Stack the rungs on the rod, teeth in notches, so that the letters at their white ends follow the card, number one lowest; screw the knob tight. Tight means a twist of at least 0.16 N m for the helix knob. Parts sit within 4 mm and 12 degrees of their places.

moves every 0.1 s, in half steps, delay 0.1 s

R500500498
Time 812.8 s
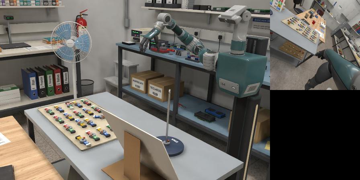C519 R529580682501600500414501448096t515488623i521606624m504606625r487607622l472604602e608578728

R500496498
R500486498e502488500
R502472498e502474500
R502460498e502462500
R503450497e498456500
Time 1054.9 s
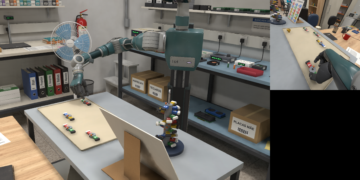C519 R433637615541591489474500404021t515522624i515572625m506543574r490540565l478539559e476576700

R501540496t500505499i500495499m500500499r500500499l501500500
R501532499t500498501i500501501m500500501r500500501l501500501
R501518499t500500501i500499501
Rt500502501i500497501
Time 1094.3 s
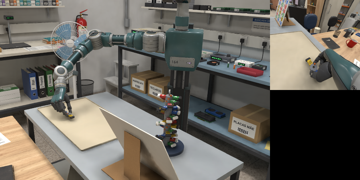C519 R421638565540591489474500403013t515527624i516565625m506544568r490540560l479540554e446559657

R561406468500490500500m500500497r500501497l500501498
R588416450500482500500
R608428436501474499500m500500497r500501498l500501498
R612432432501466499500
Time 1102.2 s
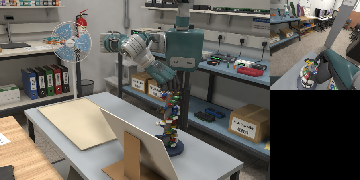C519 R538582497524591535583500444026t515519624i515575625m506544574r490540566l478539560e476548567

R450468446
R441492463
R429524496497500503500
R420548530494500503500e445522532
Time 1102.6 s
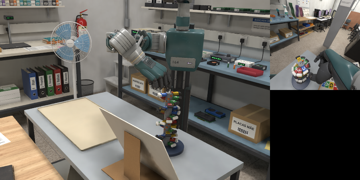C519 R526579489524591535583500444026t515519624i515575625m506544574r490540566l478539560e482548564

R420566561490498507500e410528566
R430572583486498511500e397530589
R442574598480498514500e396526608
R452570606479498515500
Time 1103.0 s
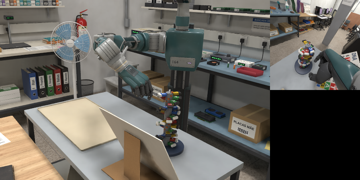C519 R511593503518595526583500445026t515518624i515575625m506544574r490540566l478539560e462553581

R456572610479496515500
R457572610479496515500
R455572608477498514500
R455572608477498514500
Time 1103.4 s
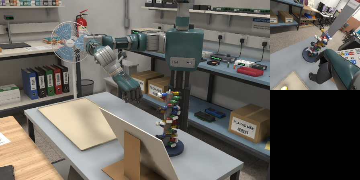C519 R501608524507599511584500446026t515518624i515575625m506544574r490540566l478539560e448558606

R457576604481498513500
R461580594487498510500
R472580566493498507500
R485574537
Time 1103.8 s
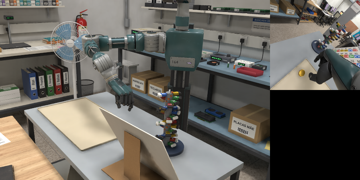C519 R493624542500600500585500447026t515518624i515575625m506544574r490540566l478539560e443562628

R497552514e498504510
R501530504500500500500
hold
hold
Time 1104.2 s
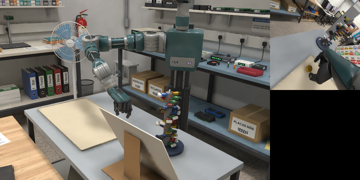C519 R492631544500600500585500448026t515518624i515575625m506544574r490540566l478539560e443563628

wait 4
R503498500
hold
hold
hold
R504508501500504500500
R504520501500506500500
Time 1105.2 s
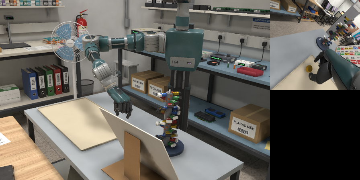C519 R492631544500600500585500448026t515518624i515575625m506544574r490540566l478539560e443563628

R504536501500506500500
R501540501499506501500
R501532501
R501518501t500503500i500498500
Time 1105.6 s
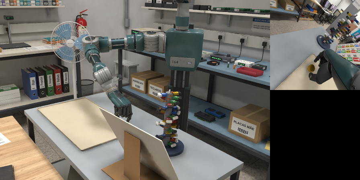C519 R492638544500600500583500444026t515518624i515575625m506544574r490540566l478539560e443565627

Rt500508500i500492500
Rt500511500i500489500
Rt500502500i500498500
Rt501507499i501494499m500500498r500501498l501501498
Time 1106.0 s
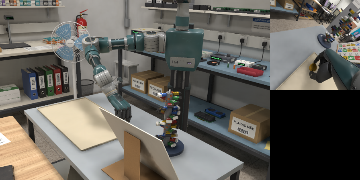C519 R492640544500600500583500444014t515526624i515568626m506544574r490540566l478539560e443565627

Rt501511497i501489497m500500497r500500497
R503496500m500500497r500500497l501501497
R504482501t500511497i501489497m500500497r500500497
R504462501500502500500m500500497r500500497l501500498
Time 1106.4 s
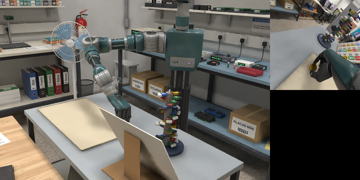C519 R492639544500600500583500444012t515528624i515567625m507544570r490540562l479540557e443565627

R509430497500504500500t501511498i502488497m500500497r500500497l500500498
R517402489500508500500t501512497i502487496m500500497r500500497l500500498
R531384475500516500500m500500497l500500498e499472490
R544380462500524500500t501513497m500500497r500501497l500501498e500470475
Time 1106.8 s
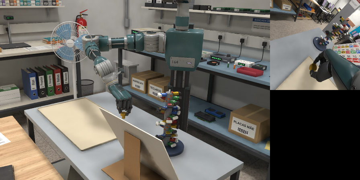C519 R495622541500600500579500439012t515528624i516566625m507544566r490540559l479540554e443561628

R554380452500530500500m500500497l500501498e506468455
R556382451500536500500e508470448
R558382451500538500500m500501498r500501499l500501498e510462442
R558384451500538497500e516454437
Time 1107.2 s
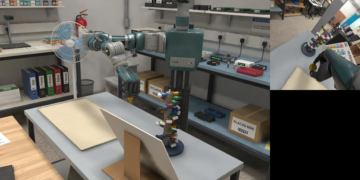C519 R505598531499600500563500422012t515528624i516566625m507544563r490541557l478541552e445554618

R560386450499538499500
R561392448500536500500r499501499
R571406441500534500500
R580426433500530500500
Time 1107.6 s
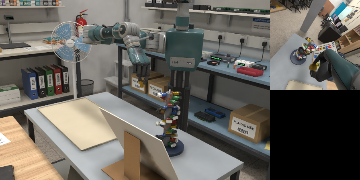C519 R517577520500600500542500409013t515528624i516566625m507545562r490542556l478542551e451543601

R584456426500522500500e562456406
R584480426500514500500e563468413
R567498443e552482435
R546504461
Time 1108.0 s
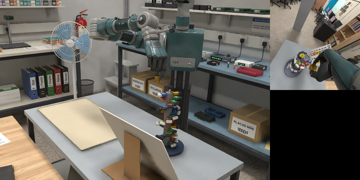C519 R533572506500600501532501405013t515528624i516566625m507545562r490542556l478542551e463536584

R524504482
R513502493
hold
hold
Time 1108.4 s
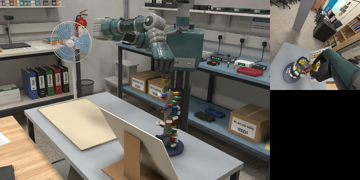C519 R535573503500600500532500405013t515528624i516566625m507545562r490542556l478542551e466536581

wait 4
R503500503
Rt502514496i501488497r500501500
hold
hold
hold
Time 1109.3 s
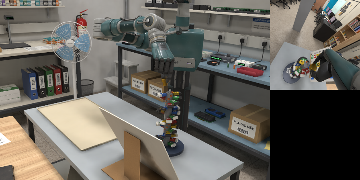C519 R535573503500600500532500405012t515528624i515567625m507545562r490543556l478542551e466536581

hold
hold
R508500500
R516502496
R521506493
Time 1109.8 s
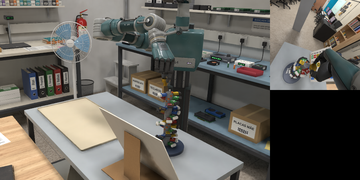C519 R536573503500600500532500405012t515528624i515567625m507545562r490543556l478542551e467536580

R524508490
R521508493
R516508496
R508506500
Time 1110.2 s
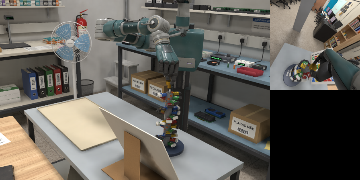C519 R540575501500600501532501405012t516528624i515567625m507545562r490543556l478542551e469536577

R504506501t500513496i502486496
R504506501
R503506503
R503504503
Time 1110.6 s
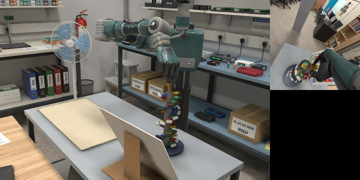C519 R540576501500600500532500405012t515528624i515566625m507545562r490543556l478542551e469537577

R503504503
hold
hold
hold
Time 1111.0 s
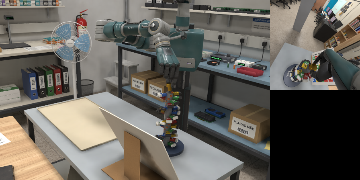C519 R540577501500600500532500405012t515528624i515566625m507545562r490543556l478542551e469537577

hold
R501502501
R501504501
R501506501
R504504501
R501498501
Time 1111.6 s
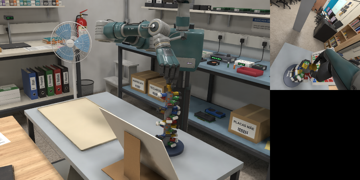C519 R540578501500600500532500405012t515528624i515566625m507545562r490543556l478542551e469538577

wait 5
Rt501507498i501494498m500500501r500500501l500500501
Rt500496500i500504500m500500502r500499502
Rt498495500i502505500m500500503r500499502l500499502
Rt492497500i507502500r500499502l501499502
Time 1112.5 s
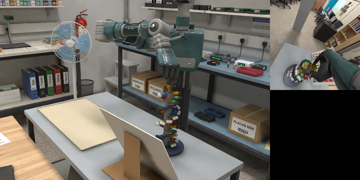C519 R540578501500600500532500405016t515526624i515569625m507545564r490542557l478542551e469538577

Rt486502500i512498500m500500502r500500502
Rt485507500i514493500m500499502r500500502l501500502
Rt490509500i509492500
Rt499510500i502491499m500500502r500500501
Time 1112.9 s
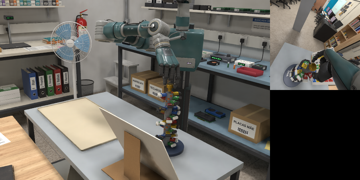C519 R540578501500600500532500405012t499528624i530566625m507544567r490542560l478541554e469538577

Rt507512499i495488497r500500501
Rt511513498i493487496
Rt512508499i494490497
Ri494491497l500500501
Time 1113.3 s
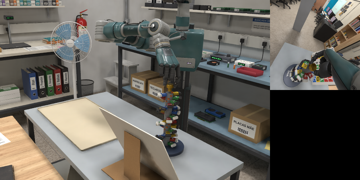C519 R540578501500600500532500405002t500535624i529560625m507544568r490542561l479541555e469538577

Rt512508499r500500501
Rt513509498i494491496m500500501
Rt513510497i493491496
Rt514511496i493490495
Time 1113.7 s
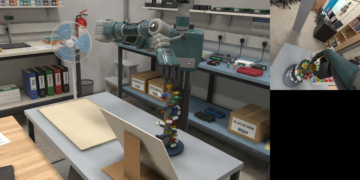C519 R540578500500600500532500405007t503532624i525563625m507544569r490542562l478541556e469538577

Rt513512496i494489496
Rt512514496i496487496
hold
Rt503499500i497501500
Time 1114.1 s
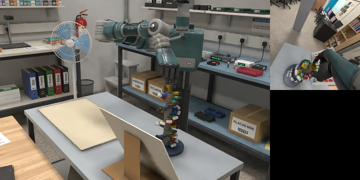C519 R540578500500600500532500405012t513528624i517566625m507544569r490542562l478541556e469538577

Rt502496499i499504500
Rt501496500i500504500
Rt496498500i504502500
Rt489501500i510499500
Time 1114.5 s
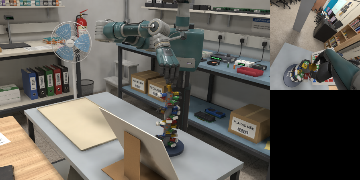C519 R540578501500600500532500405018t515525624i516570625m507544569r490542562l478541556e469538577

Rt485506500i514495500
Rt487508500i513493500
Rt495509499i505492499
Rt504511499i497489498
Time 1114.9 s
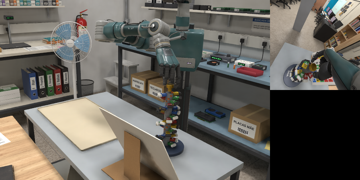C519 R540578501500600500532500405009t498530624i532564625m507544569r490542562l478541556e469538577

Rt510513498i492486496
Rt512509499i494490497
Rt512508499
Rt512508499i494491497
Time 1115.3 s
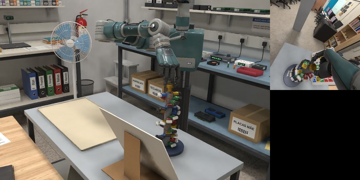C519 R540578501500600500532500405003t501534624i529560625m507544569r490542562l478541556e469538577

Rt512509498i493491496
Rt513510497i493491496
Rt513511496i494490495
Rt513512496i495489496
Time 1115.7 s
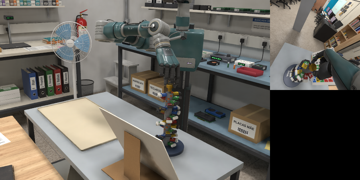C519 R540578501500600500532500405009t506530624i523564625m507544569r490542562l478541556e469538577

Rt511514496i495488496
Rt510514496i496487496
Rt504500500i496501500
Rt502497500i499503500
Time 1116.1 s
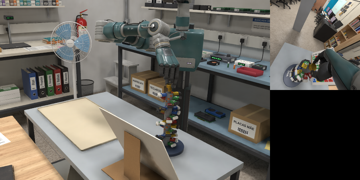C519 R540578501500600500532500405012t514528624i516566625m507544569r490542562l478541556e469538577

Rt501496499i500505500
Rt498497499i502503499
Rt491499500i508500500
Rt485504500i513496500
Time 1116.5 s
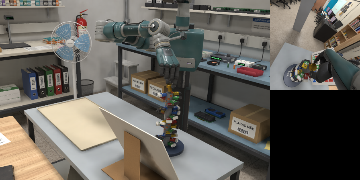C519 R540578501500600500532500405018t513524624i517571625m507544569r490542562l478541556e469538577

Rt485508500i514493500
Rt492509500i508492500
Rt501510500i500490499
Rt509513499i494487497
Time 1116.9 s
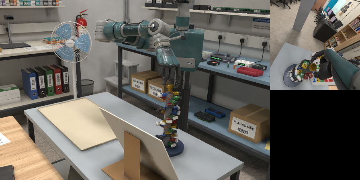C519 R540578501500600500532500405007t498532624i532563625m507544569r490542562l478541556e469538577

Rt511513498i493487496
Rt512508499i494491497
Rt512508499
Rt513508498i494491496
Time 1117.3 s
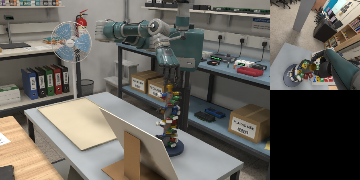C519 R540578501500600500532500405003t501534624i528560625m507544569r490542562l478541556e469538577

Rt513509497i494491496
Rt513510497i493491496
Rt513512496i493490495
Rt512513496i494489496
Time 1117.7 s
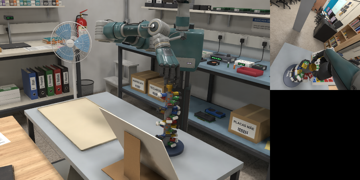C519 R540578500500600500532500405009t507530624i523564625m507544569r490542562l478541556e469538577

Rt511514496i496487496
Ri498487496
Rt503498500i498502500
Rt501495499i499504500
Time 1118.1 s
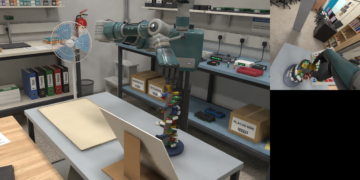C519 R540578501500600500532500405012t514528624i516566625m507544569r490542562l478541556e469538577

Rt500496499i501504500
Rt494498500i505502500
Rt488502500i511498500
Rt485507500i514494500
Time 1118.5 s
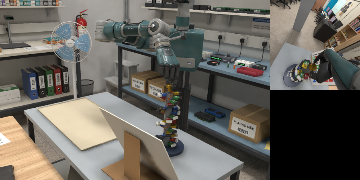C519 R540578501500600500532500405019t511524624i519570625m507544569r490542562l478541556e469538577

Rt489509500i511492500
Rt497509500i504491499
Rt506512499i496489497
Rt510513498i492487496
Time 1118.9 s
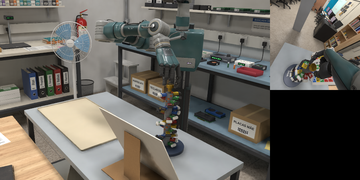C519 R540578501500600500532500405004t499534624i531560625m507544569r490542562l478541556e469538577

Rt512509499i494491497
Rt512508499
Rt512508499i494491497
Rt512509498
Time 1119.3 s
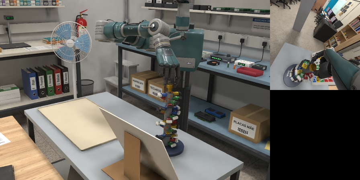C519 R540578501500600500532500405004t502533624i528560625m507544569r490542562l478541556e469538577

Rt513510497i493491496
Rt513511496i493490495
Rt513512496
R503500503t512514496i496488496
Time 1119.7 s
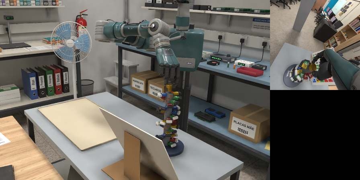C519 R540578501500600500532500405011t508529624i520565625m507544569r490542562l478541556e469538577

Ri498487496
Rt504500499i497501500
Rt502497499i498504500
Rt501496499i499504500
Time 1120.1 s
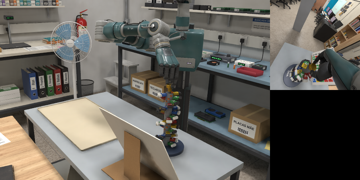C519 R540578501500600500532500405014t514527624i516567625m507544569r490542562l478541556e469538577

Rt497497500i503503500
Rt490500500i509500500
Rt485505500i514495500
Rt486508500i514492500
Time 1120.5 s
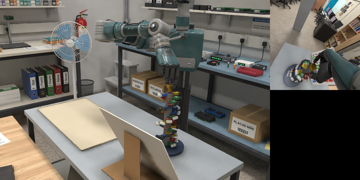C519 R540578501500600500532500405018t508525624i522570625m507544569r490542562l478541556e469538577

Rt493509500i506492499
Rt503511499i498490498
Rt510513499i493487497
Rt510512499i493488497
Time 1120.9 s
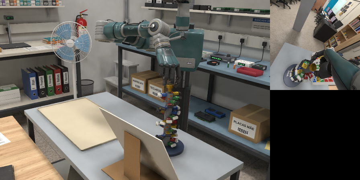C519 R540578501500600500532500405002t499535624i530560624m507544569r490542562l478541556e469538577

Rt512508499i495491497
Ri494491497
Rt513508498i494491496
Rt513509498i493491496
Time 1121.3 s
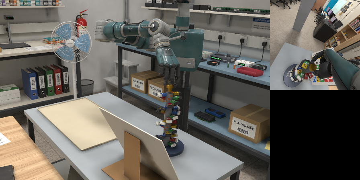C519 R540578501500600500532500405005t502533624i527561625m507544569r490542562l478541556e469538577

Rt514511497i494490496
Rt513512496i494489496
Rt512513496i495488496
Rt511514495
